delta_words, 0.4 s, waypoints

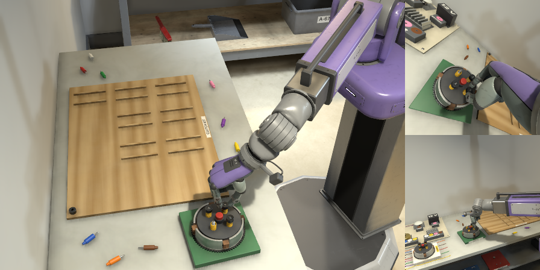R 55 898 759, 1 100 -1, -100 1 -8, 0, tips 14 35 122, 17 60 122, 7 32 70, -8 28 64, -17 31 56. Base. Camera 1847, 0 67 74, 100 0 0

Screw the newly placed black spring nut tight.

R right 2 tipaway 1 cw 56t505516494i502484495m500499500r499500498l501500501 B500500500
